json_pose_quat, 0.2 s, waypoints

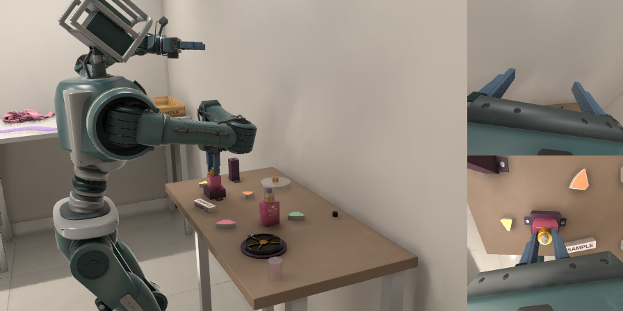R 379 72 94, 0 0 -100, 24 -97 0, 25. L 403 204 501, 91 -40 -7, -40 -91 11, 110. Base. Camera -140 -1397 595, 36 89 -28, 92 -39 -4
{"right": {"position": [0.379, 0.072, 0.094], "rotation": [0.000, -0.993, -0.121, 0.000], "gripper": 0.025}, "left": {"position": [0.403, 0.204, 0.501], "rotation": [0.178, 0.723, -0.111, 0.658], "gripper": 0.110}, "base": [0.000, 0.000, 0.000]}

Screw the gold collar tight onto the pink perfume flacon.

{"right": {"rotation": [0.001, -0.992, 0.123, 0.000], "gripper": 0.000}}
